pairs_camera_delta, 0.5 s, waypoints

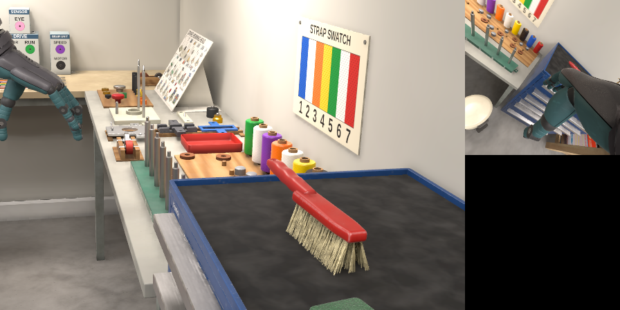R -306 -38 1094, -4 96 29, 97 -4 26, 93, tips 15 -10 122, 21 103 119, 4 105 123, -13 105 119, -28 102 98. Base. Camera 589, 4 -96 -28

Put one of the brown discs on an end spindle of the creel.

position x=+0 y=+0 z=+1 rotation rx=+0.0 ry=+0.0 rz=+0.1 grip=-25 index index_x=-5 index_y=+0 index_z=+0 middle middle_x=+2 middle_y=-67 middle_z=-31 ring ring_x=+3 ring_y=-72 ring_z=-31 little little_x=+7 little_y=-60 little_z=-8
